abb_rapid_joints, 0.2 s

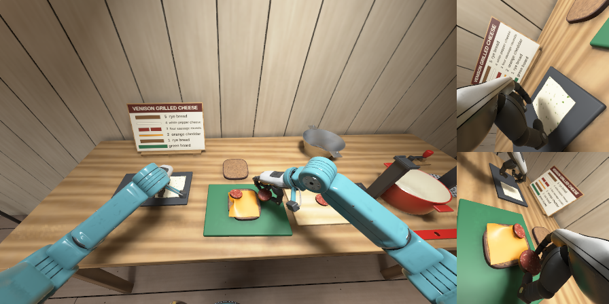R joints 45 31 -49 110 47 -73 8, 466 -79 76, 0 1 -100, 66 75 1, 28, tips 16 18 107, 16 77 108, 6 44 73. L joints 22 36 -28 121 0 -96 36, 464 310 61, 1 34 -94, -98 -18 -7, 24, tips 16 -20 107, 16 -74 108, 6 -44 74. Torso joints 349. Base. Camera 138 12 553, 75 10 -66, 14 -99 0
T_ROB_R: MoveAbsJ [45.0,31.3,-48.8,110.0,47.5,-72.5,7.6], vmax, fine, tool0;
T_ROB_R: g_MoveTo 27.9;
T_ROB_R: Set_thumb [16.0,17.5,106.7];
T_ROB_R: Set_index [16.0,77.1,107.8];
T_ROB_R: Set_middle [6.2,43.8,72.6];
T_ROB_L: MoveAbsJ [22.0,35.8,-28.1,120.9,-0.2,-96.3,35.9], vmax, fine, tool0;
T_ROB_L: g_MoveTo 23.6;
T_ROB_L: Set_thumb [16.4,-20.1,106.8];
T_ROB_L: Set_index [16.4,-73.7,107.7];
T_ROB_L: Set_middle [6.5,-43.7,74.2];
Set_torso [348.7];
Set_base [0.0,0.0,0.0];

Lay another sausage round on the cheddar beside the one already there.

T_ROB_R: MoveAbsJ [45.1,25.2,-52.8,110.7,42.6,-74.4,10.5], vmax, fine, tool0;
T_ROB_R: g_MoveTo 27.1;
T_ROB_R: Set_thumb [16.2,17.7,106.5];
T_ROB_R: Set_index [16.0,76.5,107.5];
T_ROB_R: Set_middle [6.1,43.7,73.1];
T_ROB_L: g_MoveTo 23.9;
T_ROB_L: Set_thumb [16.3,-19.9,106.8];
T_ROB_L: Set_index [16.5,-73.9,107.6];
T_ROB_L: Set_middle [6.5,-43.9,74.2];
